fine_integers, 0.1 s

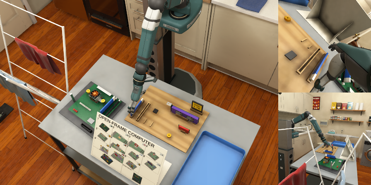R 124 -616 68, 0 3 -100, 8 -100 -3, 96, tips 15 -36 106, 22 130 107, 4 130 108. Base. Camera 759 -1332 1547, -37 43 -82, 83 55 -9
12379,-61649,6837,-31102,-1196,-4,9600,1513,-3626,10639,2151,12954,10728,387,13009,10815,0,0,0

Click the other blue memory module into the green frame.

12432,-61745,5223,-31112,-1182,-20,9556,1539,-3594,10658,2142,12919,10774,393,13013,10807,-5,0,4
